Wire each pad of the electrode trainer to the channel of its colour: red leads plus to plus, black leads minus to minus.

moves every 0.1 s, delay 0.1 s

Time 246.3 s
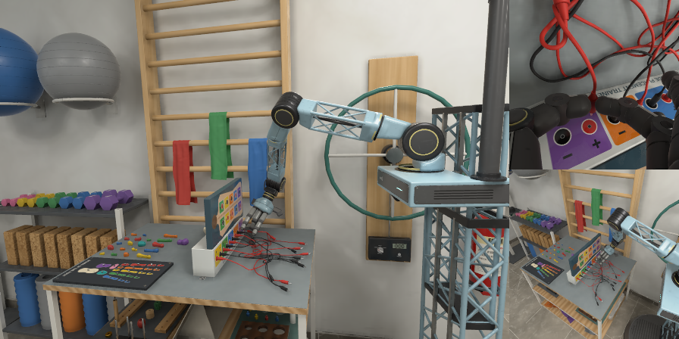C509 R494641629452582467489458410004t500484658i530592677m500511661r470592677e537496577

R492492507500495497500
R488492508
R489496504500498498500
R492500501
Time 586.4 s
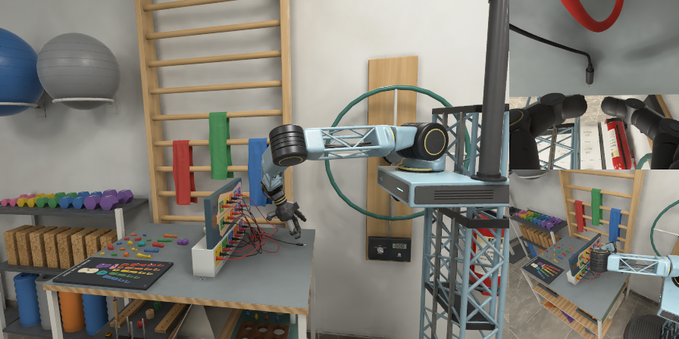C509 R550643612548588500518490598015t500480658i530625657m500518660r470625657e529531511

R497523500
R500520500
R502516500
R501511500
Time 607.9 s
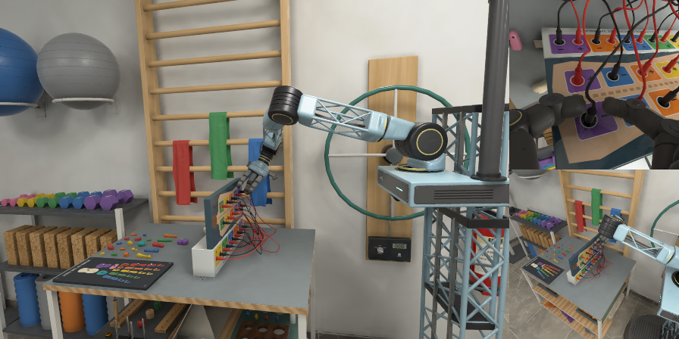C509 R489594636450583476492468406018t500478658i530624657m500519660r470624657e532492546

R522483492501500500500t500491500m500509500
R537476486502500499500t500488501m500511500
R548471478504500499500t500488500m500511500e509472469
R555472472505500499500e511472462
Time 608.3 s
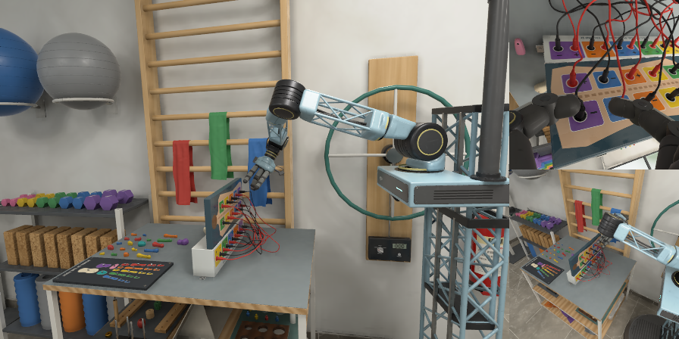C509 R502586631450584478492471405039t500468658i530624657m500530660r470624657e534485539

R553476470506500499500e512474461
R549479472505500499500e512477466
R539484478504500499500e510483473
R527489485e507489482
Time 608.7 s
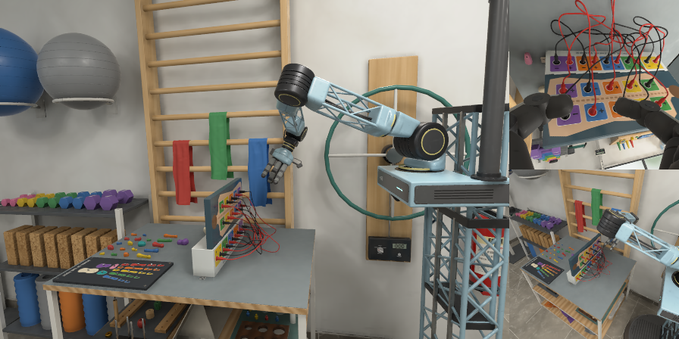C509 R520578621450585485491478403048t500463657i530624657m500534660r470624657e537477527

R515494492501499499500e504495491
Re501499497
hold
hold
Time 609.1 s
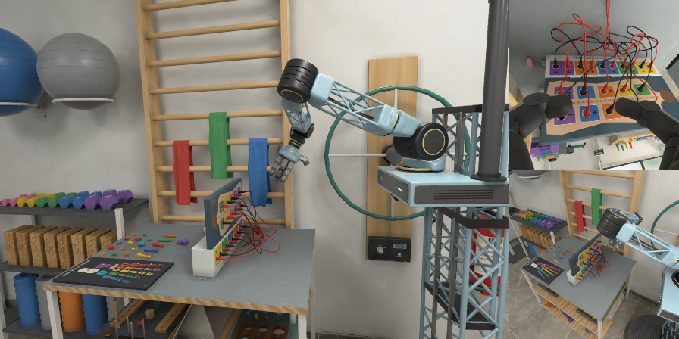C509 R525575618450586486492479402048t500463658i530624657m500534660r470624657e539474522

hold
hold
hold
hold
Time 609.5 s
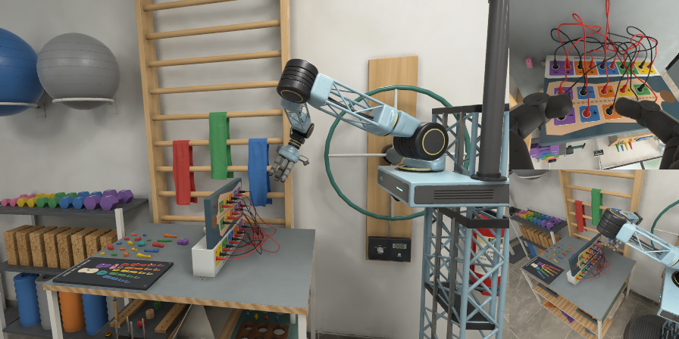C509 R525575618451586486492479403048t500463658i530624657m500534660r470624657e539474522

hold
hold
hold
hold
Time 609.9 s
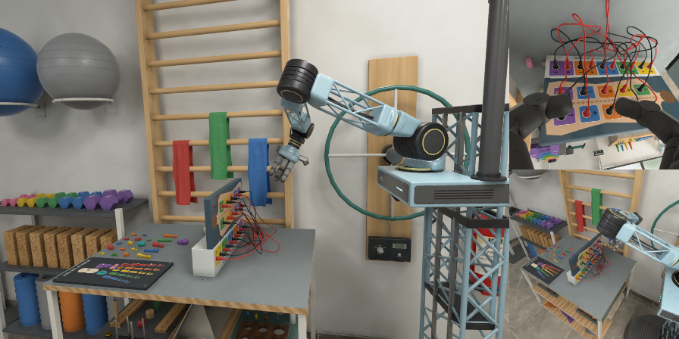C509 R525575618451586486492479403048t500463658i530624657m500534660r470624657e539474522

done
